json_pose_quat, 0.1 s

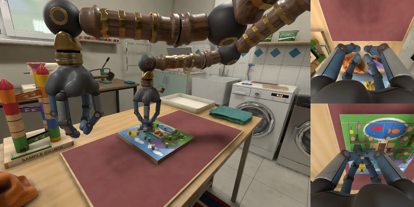R 669 -108 73, -1 0 -100, -53 85 0, 7, tips 0 -12 179, 13 0 179, 0 14 179, -13 0 179. L 657 246 181, 0 0 -100, -84 -54 0, 22, tips 0 20 179, 21 0 179, 0 -21 179, -21 0 179. Camera 261 460 388, 51 -80 -30, -84 -54 3
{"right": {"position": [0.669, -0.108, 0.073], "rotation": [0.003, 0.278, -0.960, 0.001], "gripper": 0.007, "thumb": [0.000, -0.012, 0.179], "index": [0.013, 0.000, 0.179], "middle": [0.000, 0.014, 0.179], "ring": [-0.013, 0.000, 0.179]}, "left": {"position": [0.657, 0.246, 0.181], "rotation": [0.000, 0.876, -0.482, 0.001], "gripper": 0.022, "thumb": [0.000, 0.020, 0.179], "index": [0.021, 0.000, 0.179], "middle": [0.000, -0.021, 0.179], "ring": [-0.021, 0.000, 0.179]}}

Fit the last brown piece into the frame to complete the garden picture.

{"right": {"position": [0.669, -0.110, 0.066], "rotation": [0.000, 0.277, -0.961, 0.001], "gripper": 0.000, "thumb": [0.000, -0.001, 0.173], "index": [-0.002, 0.000, 0.170], "middle": [0.001, -0.002, 0.170], "ring": [0.001, 0.000, 0.170]}, "left": {"gripper": 0.021, "thumb": [0.000, 0.020, 0.178]}}
